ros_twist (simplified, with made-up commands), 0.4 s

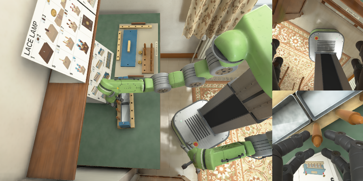R 614 -411 91, 1 2 -100, 82 57 2, 23, tips 18 -20 147, 18 19 147, -18 14 146, -18 -14 146. L 373 119 177, 0 0 -100, 0 -100 0, 126, tips 18 74 147, 18 -74 147, -18 -74 147, -18 74 147. Base. Camera 559 -8 1213, -9 -33 -94, -88 46 -8

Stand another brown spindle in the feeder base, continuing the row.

right_twist: {linear: {x: 0.001, y: -0.001, z: 0.015}, angular: {x: 0.00, y: 0.00, z: 0.00}}
right_gripper: {position: 0.024}
right_thumb: {thumb_x: 0.000, thumb_y: 0.003, thumb_z: 0.000}
right_index: {index_x: 0.000, index_y: -0.002, index_z: -0.002}
right_middle: {middle_x: 0.000, middle_y: 0.000, middle_z: 0.000}
right_ring: {ring_x: 0.000, ring_y: 0.000, ring_z: 0.000}
left_twist: {linear: {x: 0.000, y: 0.000, z: 0.000}, angular: {x: 0.00, y: 0.00, z: 0.00}}
left_gripper: {position: 0.126}
left_thumb: {thumb_x: 0.000, thumb_y: 0.000, thumb_z: 0.000}
left_index: {index_x: 0.000, index_y: 0.000, index_z: 0.000}
left_middle: {middle_x: 0.000, middle_y: 0.000, middle_z: 0.000}
left_ring: {ring_x: 0.000, ring_y: 0.000, ring_z: 0.000}
cmd_vel: {linear: {x: 0.000, y: 0.000}, angular: {z: 0.000}}
